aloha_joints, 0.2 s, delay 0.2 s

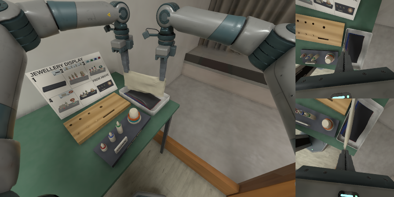R joints 105 13 -88 81 103 -98 -7, 635 -6 253, 0 0 -100, 97 -25 0, 2. L joints 115 28 -107 78 -68 90 -58, 692 196 254, 0 1 -100, 97 -24 0, 2. Torso joints 686. Base. Head 7 43. Camera 139 11 567, 72 9 -68, 12 -99 0
[2.001, 0.496, -1.876, 1.362, -1.195, 1.565, -1.012, 0.02, 1.830, 0.229, -1.530, 1.413, 1.801, -1.708, -0.114, 0.02, 0.686, 0.000, 0.000, 0.000, 0.118, 0.749]

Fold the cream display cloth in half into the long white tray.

[1.993, 0.522, -1.869, 1.383, -1.225, 1.528, -1.057, 0.02, 1.837, 0.214, -1.543, 1.440, 1.773, -1.692, -0.033, 0.02, 0.686, 0.000, 0.000, 0.000, 0.117, 0.748]
